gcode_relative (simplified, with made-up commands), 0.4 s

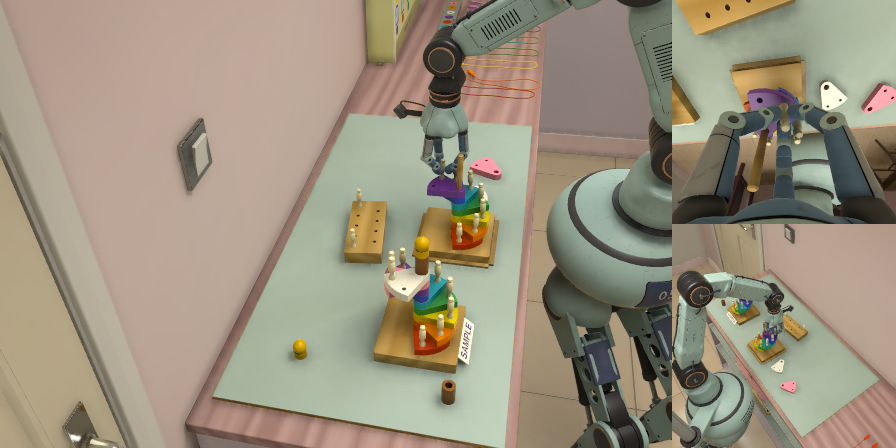R -272 -376 170, 0 0 -100, -31 95 0, 9, tips 0 -12 145, 11 7 147, -11 6 147. Base. Camera 797 -948 978, -75 23 -62, 35 94 -7

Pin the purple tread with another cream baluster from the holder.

G91 G1 X0.0 Y0.0 Z0.0 A0.0 B0.0 C0.0 S17.1
M100 (thumb) 0.0 -2.7 0.1
M100 (index) 2.9 1.7 0.0
M100 (middle) -3.8 2.7 0.0
